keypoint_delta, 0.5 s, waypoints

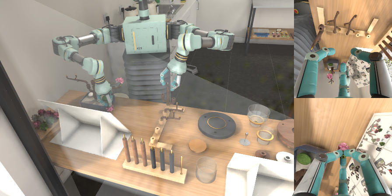R -278 711 997, 12 99 -1, -49 5 -87, 6, tips 0 -9 146, 9 5 146, -12 7 146. L 73 582 948, -34 94 3, 31 14 -94, 47, tips 0 31 146, 27 -16 147, -28 -15 147. Base. Camera 1577, -5 57 82, 100 8 0

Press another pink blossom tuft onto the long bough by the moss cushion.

R488409506622439486633448497t500508496i490496495m511493494 L559487510376429507393398512t500500500i500500500m500500500 B500500500
